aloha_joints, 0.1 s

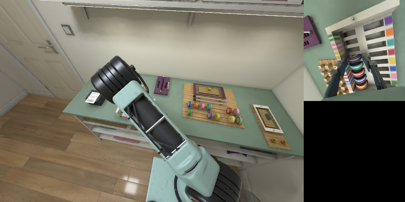R joints -64 56 -30 94 29 23 112, 503 362 866, 31 1 -95, -95 -2 -31, 57. Torso joints 433. Base. Camera -6 151 1563, 62 13 -78, 20 -98 0
[-1.121, 0.982, -0.518, 1.647, 0.509, 0.400, 1.961, 0.41, 0.433, 0.000, 0.000, 0.000]

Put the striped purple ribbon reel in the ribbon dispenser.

[-1.128, 0.968, -0.527, 1.653, 0.505, 0.409, 1.963, 0.42, 0.433, 0.000, 0.000, 0.000]
